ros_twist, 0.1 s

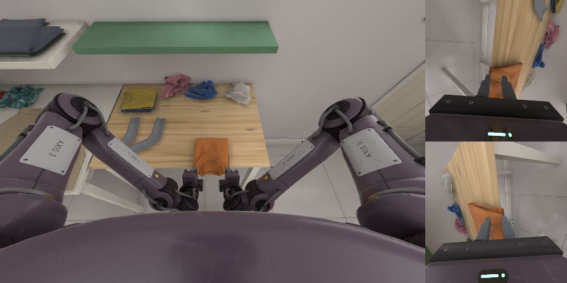R 361 -66 38, 76 4 -65, -65 3 -76, 24. L 363 76 38, 76 -4 -65, 65 4 76, 24. Base. Head 0 58. Camera 124 0 679, 53 0 -85, 0 -100 0

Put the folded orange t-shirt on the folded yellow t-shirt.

right_twist: {linear: {x: -0.034, y: -0.008, z: 0.049}, angular: {x: 0.00, y: -0.12, z: -0.03}}
right_gripper: {position: 0.040}
left_twist: {linear: {x: -0.028, y: 0.013, z: 0.047}, angular: {x: 0.00, y: -0.13, z: 0.03}}
left_gripper: {position: 0.040}
cmd_vel: {linear: {x: 0.000, y: 0.000}, angular: {z: 0.00}}
head: {pan: 0.00, tilt: 0.00}
